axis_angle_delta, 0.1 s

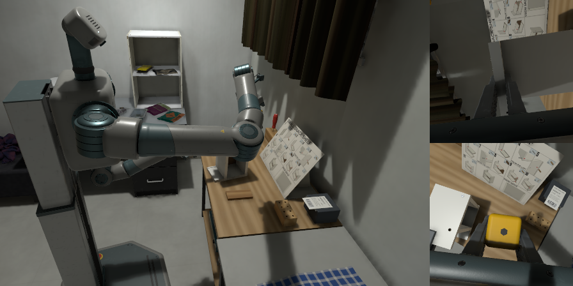R 713 -36 394, 38 7 -92, 19 -98 0, 42. L 612 167 216, 100 1 0, 0 0 -100, 16. Base. Camera 133 -974 909, 33 80 -50, 93 -36 4

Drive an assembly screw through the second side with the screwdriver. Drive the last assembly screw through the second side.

right position: -2.4 5.9 2.2; rotation: 0.00 0.01 1.00 8.0; gripper: 3.2
left position: 0.0 0.0 0.0; rotation: -0.63 -0.78 -0.08 0.6; gripper: 0.0
base: 0.0 0.0 0.0
